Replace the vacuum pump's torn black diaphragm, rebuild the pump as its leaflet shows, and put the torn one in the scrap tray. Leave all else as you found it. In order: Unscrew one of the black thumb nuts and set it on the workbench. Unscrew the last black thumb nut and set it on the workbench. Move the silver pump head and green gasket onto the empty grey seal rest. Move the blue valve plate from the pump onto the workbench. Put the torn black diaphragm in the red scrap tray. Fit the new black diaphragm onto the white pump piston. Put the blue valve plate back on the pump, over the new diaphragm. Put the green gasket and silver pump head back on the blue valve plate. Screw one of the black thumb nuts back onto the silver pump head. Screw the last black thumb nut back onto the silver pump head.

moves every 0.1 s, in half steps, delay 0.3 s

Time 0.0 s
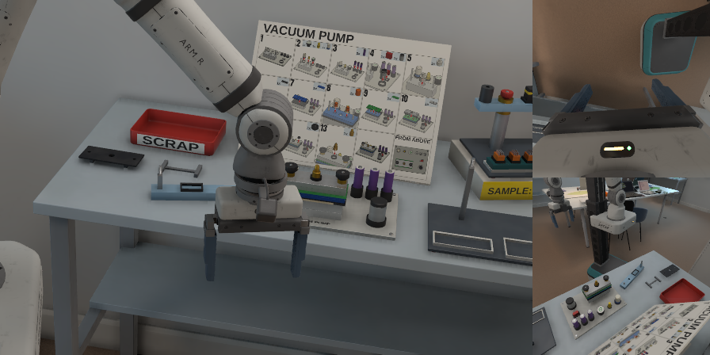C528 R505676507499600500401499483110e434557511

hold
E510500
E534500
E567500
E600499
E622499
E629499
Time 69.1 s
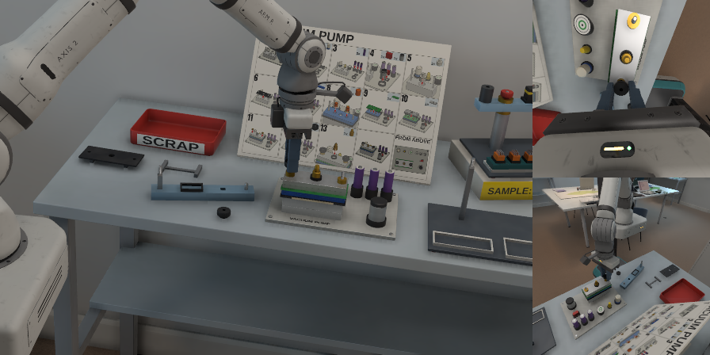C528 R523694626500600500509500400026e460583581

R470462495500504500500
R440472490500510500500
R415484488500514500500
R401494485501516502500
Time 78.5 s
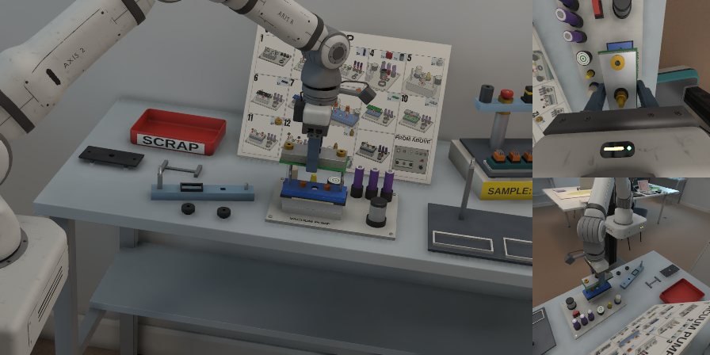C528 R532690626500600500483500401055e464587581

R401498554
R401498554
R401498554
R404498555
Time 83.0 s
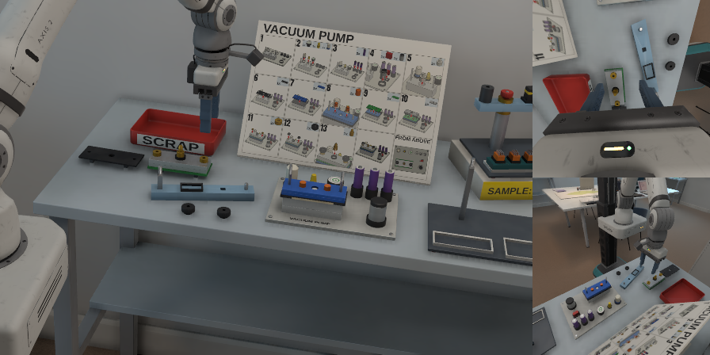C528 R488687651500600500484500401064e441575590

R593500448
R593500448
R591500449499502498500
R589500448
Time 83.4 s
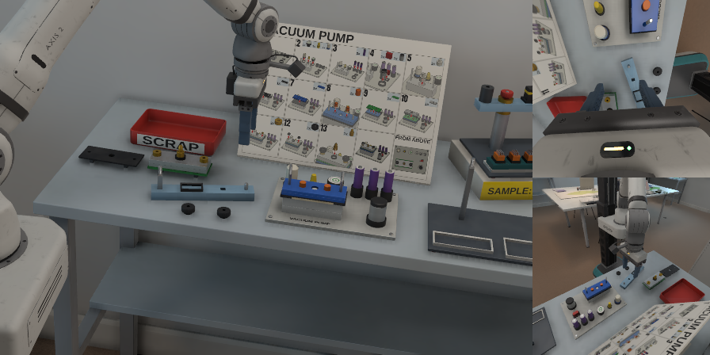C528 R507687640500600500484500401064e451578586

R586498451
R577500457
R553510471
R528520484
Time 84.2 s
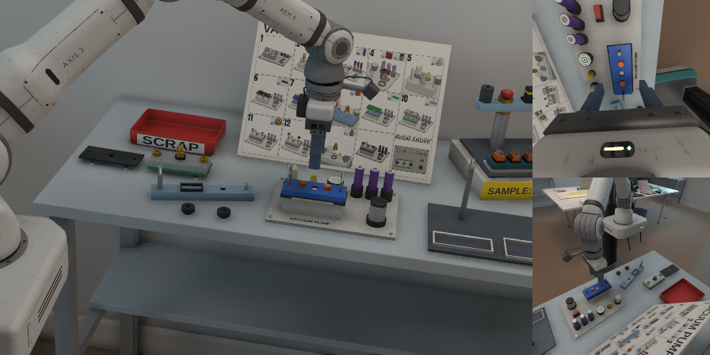C528 R536689624500600500483500401064e465588580

hold
R500500500
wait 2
R500520500
R500540500
R500554500
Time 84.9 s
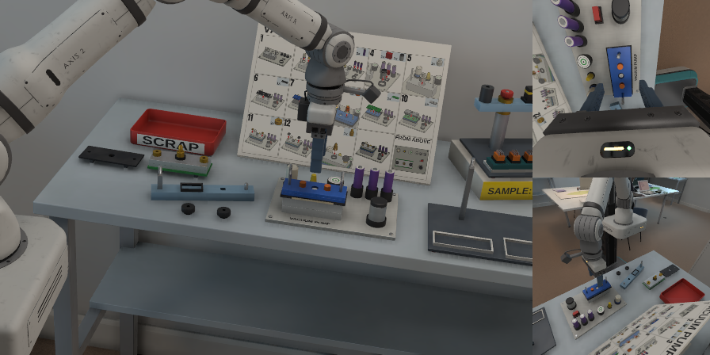C528 R536690624500600500483500401064e465588580

R500556500
R500552500
R501544502
R500524500
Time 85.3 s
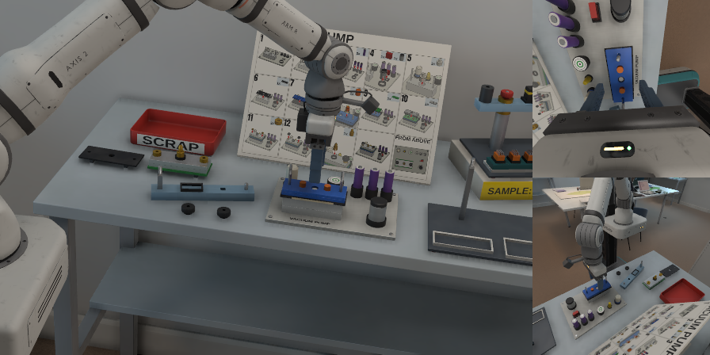C528 R536698624500600500483500401064e468592582

R500508500
hold
R500498500500500500478
hold
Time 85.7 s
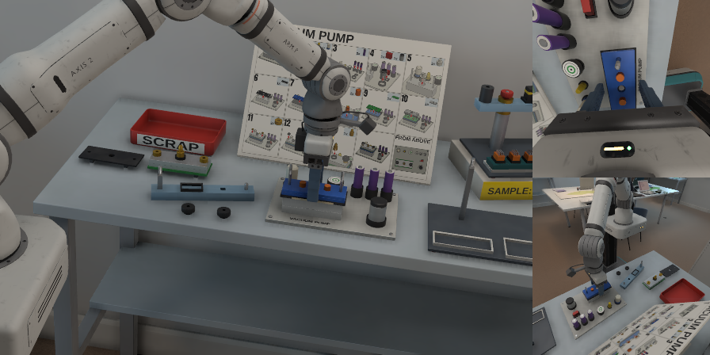C528 R536706624500600500483500401064e470595583

hold
hold
hold
hold
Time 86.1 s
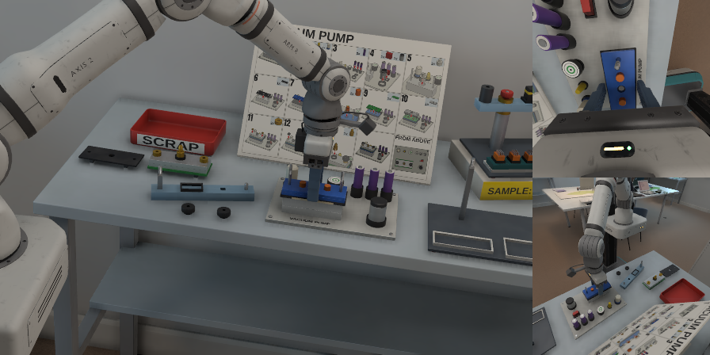C528 R536706624500600500483500401048e470595583

hold
R500500500500500500490
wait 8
R500484500
R500468500
R500452500
R499446498
R500442500
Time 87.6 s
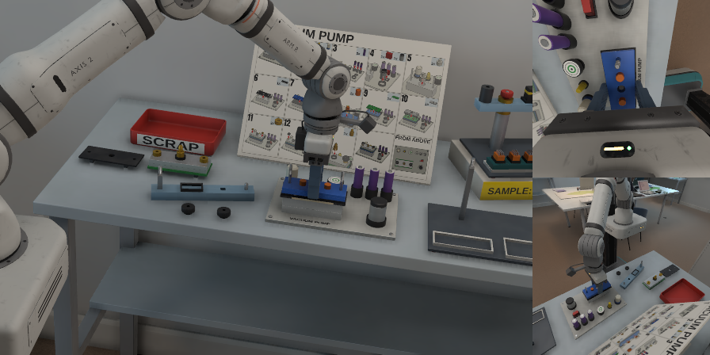C528 R536704624500600500483500401048e469595583

R494444500
R469454504
R435468505
R409482510
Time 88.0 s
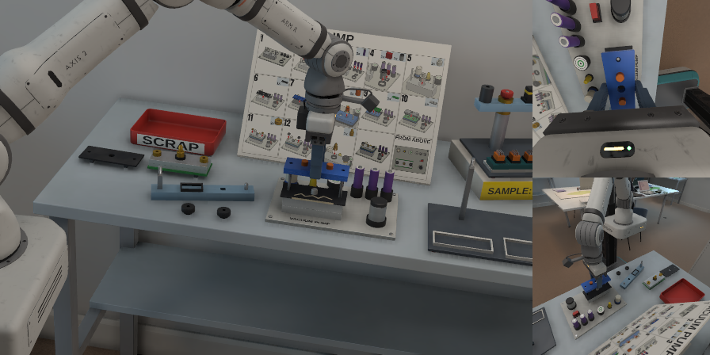C528 R535691624500600500483500401048e465588580

R394492511
R388498512
R385500511
R385500511
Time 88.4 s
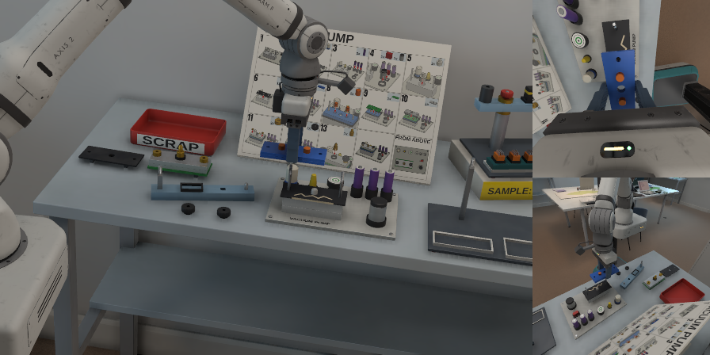C528 R518687626501600500483500401048e454577579

R385500511
R385500511
R387498510501500502500
R388498512
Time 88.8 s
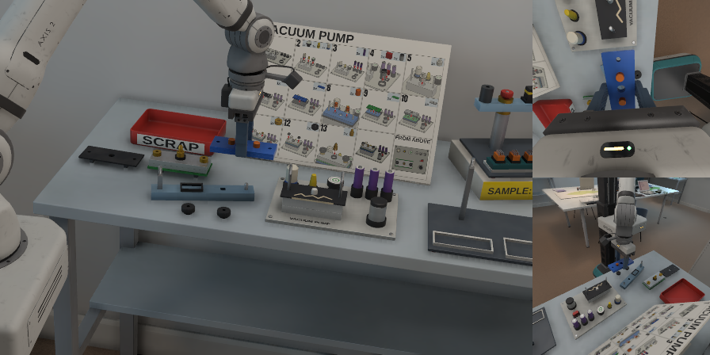C528 R494687629501600500483500401048e441569579

R388500512
R386500513
R386500513
R386498513
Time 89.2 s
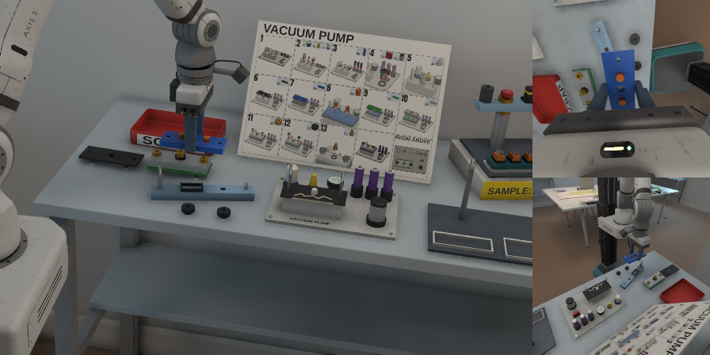C528 R471687631501600500483500401048e429563578

R390502511
R399520512
R413544510
R445572508
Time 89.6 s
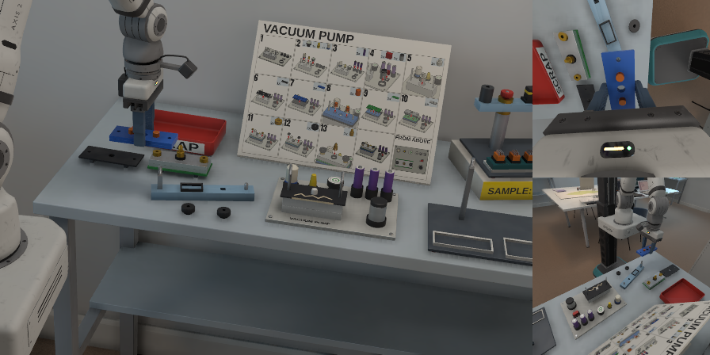C528 R447687633501600500483500401048e418559577

R474590504
R493594503501500502500
R498586501
R501566497
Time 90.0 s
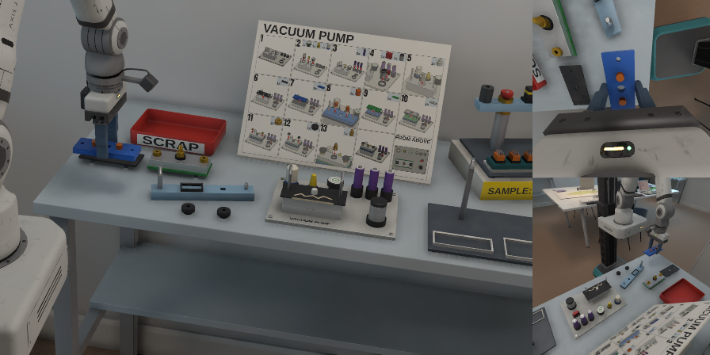C528 R434700635501600500483500401048e416564587

R502546499
R500530500
R500520500
R500510500
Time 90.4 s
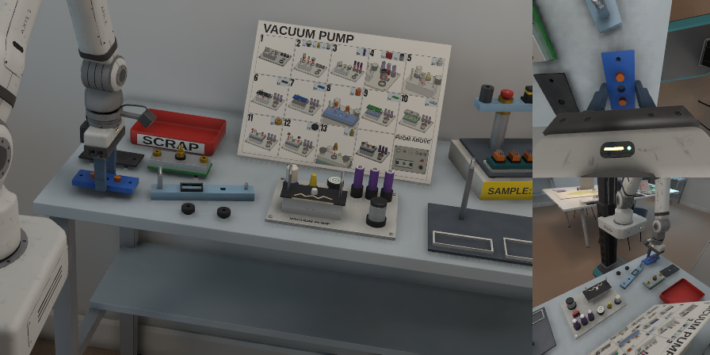C528 R434715635500600500483500401048e420572597

hold
hold
R500500500
hold
